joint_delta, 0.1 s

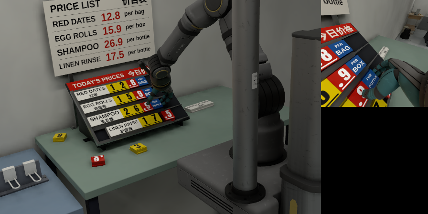R joints 4 21 18 116 107 -35 -13, 543 20 98, 54 26 -80, 15 -96 -21, 51, tips 13 8 104, 17 71 105, 3 71 105. Torso joints 512. Base. Camera -640 706 574, 81 -48 -34, -53 -84 -7

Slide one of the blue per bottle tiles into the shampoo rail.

R513459515511548492452504t500498500i500502500m500501500
